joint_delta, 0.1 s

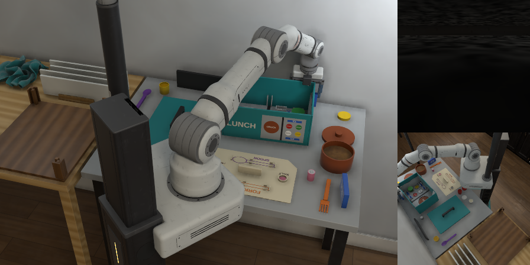R joints -21 70 51 5 52 -27, 758 284 56, 10 10 -99, 71 -70 0, 100. Torso joints 562. Base. Camera -502 -896 1177, 43 66 -62, 84 -55 -1

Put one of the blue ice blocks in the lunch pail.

R500485510500505500489 B500500500
